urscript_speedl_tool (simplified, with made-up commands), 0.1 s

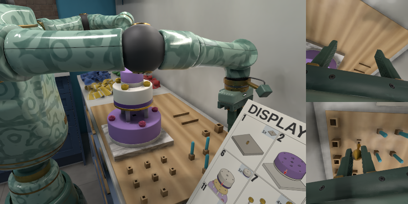R 241 313 516, 7 99 -8, -77 0 -63, 18. L -106 239 930, 11 98 -15, 79 1 62, 80. Base. Camera 431, 0 40 91, 100 1 0

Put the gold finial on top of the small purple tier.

right: speedl(in_tool([-0.089, 0.063, -0.136, 0.00, 0.00, 0.00]), a=5)
right: rq_move(254)
left: speedl(in_tool([0.000, 0.000, 0.000, 0.00, 0.00, 0.00]), a=5)
left: rq_move(69)
set_base([0.000, 0.000, 0.00])
